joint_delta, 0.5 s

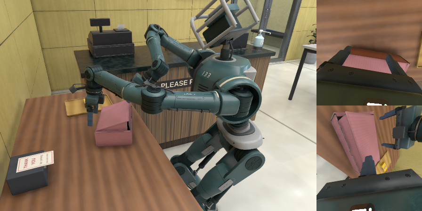R joints 121 15 -107 118 -109 80 16, 451 -11 164, 68 -2 -74, 74 0 68, 0. L joints 93 3 -84 47 -98 91 41, 616 30 103, 14 1 -99, -5 -100 -1, 104. Torso joints 283. Base. Camera 417 917 615, -10 -88 -46, -99 10 2

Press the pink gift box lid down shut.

R436503480427519455431501 L512620465698417425447493
